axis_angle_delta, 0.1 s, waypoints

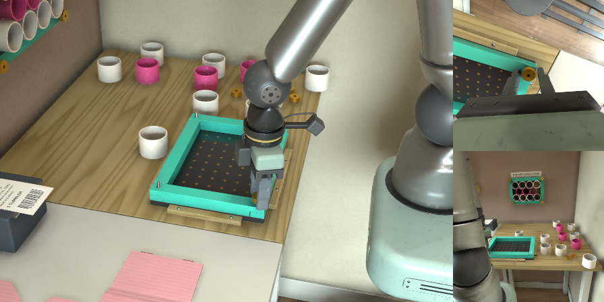R 340 118 53, 0 0 -100, -41 91 0, 35. Camera 203 1015 747, 18 -81 -55, -97 -23 3

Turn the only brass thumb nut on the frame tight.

position: 0.0 0.0 0.0; rotation: 0.00 0.01 1.00 53.7
